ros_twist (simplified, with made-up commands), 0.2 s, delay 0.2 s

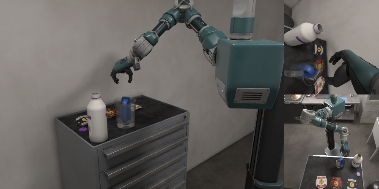R 510 -290 267, 1 -51 -86, 100 -1 1, 47, tips 15 16 125, 24 77 126, 7 78 125, -10 40 66, -21 39 60. Camera 318 859 557, 8 -95 -30, -100 -8 -1

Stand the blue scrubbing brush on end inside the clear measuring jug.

finished: true
